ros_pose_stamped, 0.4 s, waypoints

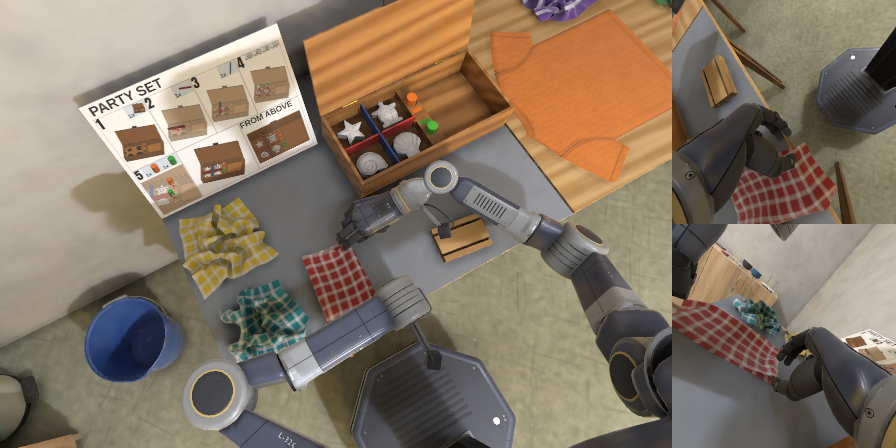R 524 27 43, 2 49 -87, 4 87 49, 27, tips 15 26 124, 23 68 126, 6 68 125, -10 40 66, -21 39 60. L 327 36 48, 1 44 -90, 2 90 44, 28, tips 15 -25 124, 24 -68 125, 7 -69 125, -10 -40 66, -22 -39 60. Base. Camera 303 174 946, 29 -14 -95, -47 -88 -1
right_pose: {position: {x: 0.5239, y: 0.0271, z: 0.0432}, orientation: {x: 0.024, y: 0.967, z: 0.254, w: 0.007}}
right_gripper: {position: 0.0268}
right_thumb: {thumb_x: 0.0148, thumb_y: 0.0260, thumb_z: 0.1243}
right_index: {index_x: 0.0234, index_y: 0.0679, index_z: 0.1255}
right_middle: {middle_x: 0.0063, middle_y: 0.0677, middle_z: 0.1251}
right_ring: {ring_x: -0.0096, ring_y: 0.0405, ring_z: 0.0664}
right_little: {little_x: -0.0210, little_y: 0.0387, little_z: 0.0599}
left_pose: {position: {x: 0.3269, y: 0.0363, z: 0.0476}, orientation: {x: 0.009, y: 0.974, z: 0.226, w: 0.002}}
left_gripper: {position: 0.0283}
left_thumb: {thumb_x: 0.0149, thumb_y: -0.0252, thumb_z: 0.1239}
left_index: {index_x: 0.0239, index_y: -0.0684, index_z: 0.1254}
left_middle: {middle_x: 0.0067, middle_y: -0.0686, middle_z: 0.1252}
left_ring: {ring_x: -0.0098, ring_y: -0.0401, ring_z: 0.0659}
left_little: {little_x: -0.0216, little_y: -0.0393, little_z: 0.0599}
base: {forward: 0.0000, left: 0.0000, turn_left: 0.000}

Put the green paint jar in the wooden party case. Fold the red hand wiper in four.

right_pose: {position: {x: 0.5225, y: 0.0147, z: 0.0682}, orientation: {x: 0.038, y: 0.979, z: 0.199, w: 0.008}}
right_gripper: {position: 0.0319}
right_thumb: {thumb_x: 0.0148, thumb_y: 0.0229, thumb_z: 0.1243}
right_index: {index_x: 0.0234, index_y: 0.0706, index_z: 0.1256}
right_middle: {middle_x: 0.0063, middle_y: 0.0706, middle_z: 0.1251}
right_ring: {ring_x: -0.0097, ring_y: 0.0406, ring_z: 0.0665}
right_little: {little_x: -0.0207, little_y: 0.0386, little_z: 0.0599}
left_pose: {position: {x: 0.3236, y: 0.0289, z: 0.0694}, orientation: {x: -0.005, y: 0.990, z: 0.141, w: -0.001}}
left_gripper: {position: 0.0322}
left_thumb: {thumb_x: 0.0149, thumb_y: -0.0232, thumb_z: 0.1239}
left_index: {index_x: 0.0239, index_y: -0.0708, index_z: 0.1254}
left_middle: {middle_x: 0.0067, middle_y: -0.0707, middle_z: 0.1252}
left_ring: {ring_x: -0.0098, ring_y: -0.0400, ring_z: 0.0659}
left_little: {little_x: -0.0214, little_y: -0.0393, little_z: 0.0600}
base: {forward: 0.0000, left: 0.0002, turn_left: 0.000}
